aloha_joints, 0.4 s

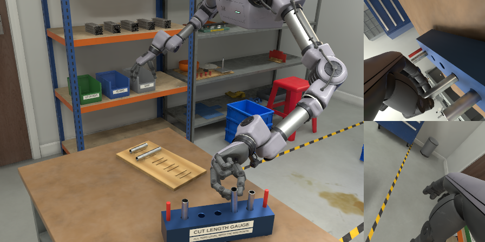R joints -45 59 116 13 -31 47, 323 -453 63, 0 0 -100, 100 0 0, 96, tips 15 -12 123, 26 105 124, 5 106 125, -16 106 122, -40 102 103. L joints -20 48 76 -61 -28 34, 413 691 125, 23 95 -21, -95 27 16, 10, tips 15 -33 124, 21 -59 125, 5 -58 125, -12 -43 56, -28 -40 51. Torso joints 471. Base. Camera 789 1317 631, -33 -85 -41, -94 35 2
[-0.347, 0.831, 1.320, -1.061, -0.484, 0.586, 0.11, 0.015, -0.033, 0.124, 0.021, -0.059, 0.125, 0.005, -0.058, 0.125, -0.012, -0.043, 0.056, -0.028, -0.040, 0.051, -0.786, 1.032, 2.025, 0.235, -0.538, 0.825, 1.00, 0.015, -0.012, 0.123, 0.026, 0.105, 0.124, 0.005, 0.106, 0.125, -0.016, 0.106, 0.122, -0.040, 0.102, 0.103, 0.471, 0.000, 0.000, 0.000]

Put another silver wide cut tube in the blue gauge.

[-0.343, 0.821, 1.294, -1.162, -0.492, 0.673, 0.00, 0.016, -0.051, 0.118, 0.021, -0.049, 0.122, 0.005, -0.049, 0.121, -0.012, -0.043, 0.056, -0.028, -0.040, 0.051, -0.784, 1.030, 2.025, 0.238, -0.540, 0.821, 1.00, 0.015, -0.012, 0.123, 0.026, 0.105, 0.124, 0.005, 0.106, 0.125, -0.016, 0.106, 0.122, -0.040, 0.102, 0.103, 0.471, 0.000, 0.000, 0.000]
